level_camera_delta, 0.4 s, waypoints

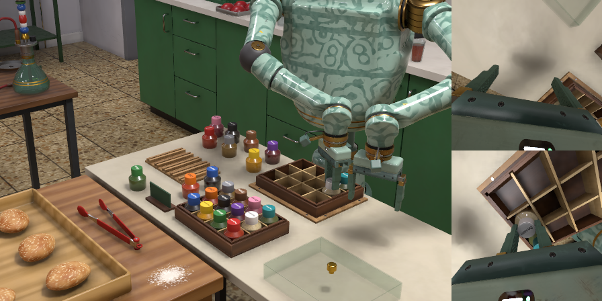R 297 848 1667, 0 100 1, -31 -1 95, 32. L 371 797 1470, 0 100 0, -86 0 50, 110. Base. Camera 916, 0 41 91, 100 0 0

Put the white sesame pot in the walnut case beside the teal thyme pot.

R500502499500500500511 L500500500 B500500500
